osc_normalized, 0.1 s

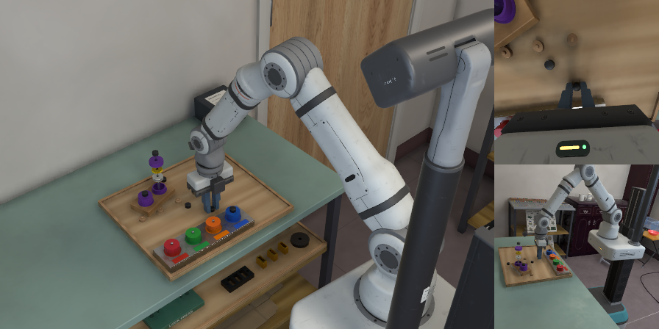R 589 114 27, 0 0 -100, 0 -100 0, 15. Base. Camera -476 750 1161, 64 -45 -63, -57 -82 0

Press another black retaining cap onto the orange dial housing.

[0.001, 0.000, 0.005, 0.000, 0.000, 0.000, 1.00, 0.000, 0.000, 0.000]
